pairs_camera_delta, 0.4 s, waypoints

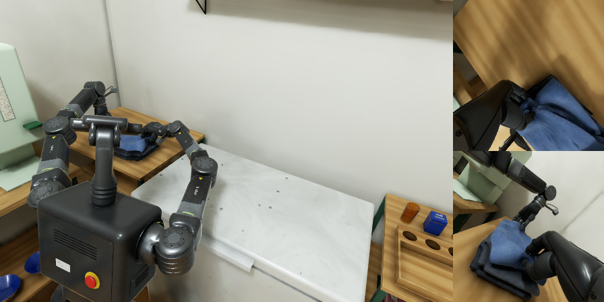R -394 -57 1290, -52 52 68, -71 -70 -1, 5, tips 17 41 122, 21 61 125, 4 61 125, -12 56 122, -27 58 109. L -568 -100 1328, 60 80 8, 66 -43 -62, 8, tips 16 -37 123, 22 -61 125, 4 -60 125, -12 -57 122, -28 -58 109. Base. Camera 1577, 7 -85 -52

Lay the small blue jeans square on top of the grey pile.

R: position x=+1 y=+9 z=+14 rotation rx=-0.8 ry=+0.7 rz=-1.6 grip=-5 thumb thumb_x=+0 thumb_y=+11 thumb_z=-4 index index_x=-1 index_y=-10 index_z=-3 middle middle_x=+1 middle_y=-4 middle_z=-2 ring ring_x=+0 ring_y=+0 ring_z=+0 little little_x=+0 little_y=+0 little_z=+0 | L: position x=+4 y=+6 z=+12 rotation rx=+0.3 ry=-0.3 rz=+0.6 grip=-8 thumb thumb_x=+1 thumb_y=-16 thumb_z=-6 index index_x=-1 index_y=+10 index_z=-3 middle middle_x=+1 middle_y=+4 middle_z=-2 ring ring_x=+0 ring_y=+1 ring_z=-1 little little_x=+0 little_y=+0 little_z=+0 | base forward=+0 left=+0 turn_left=+0.0
